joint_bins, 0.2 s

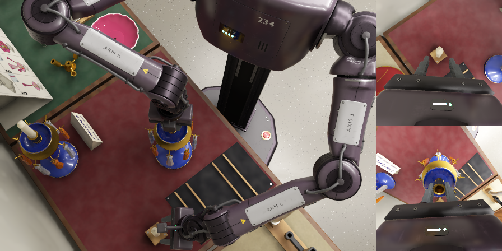R joints 95 34 -110 129 -74 -7 162, 322 -104 271, 0 0 -100, -35 94 0, 27. L joints 61 21 -90 63 -42 -4 -123, 578 1 128, 20 -46 -86, -91 -40 0, 50. Torso joints 918. Base. Camera 656 92 1387, -30 -13 -95, -44 90 2

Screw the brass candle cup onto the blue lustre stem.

128 128 128 128 128 128 128 94 128 128 128 128 128 128 128 117 128 128 128 128
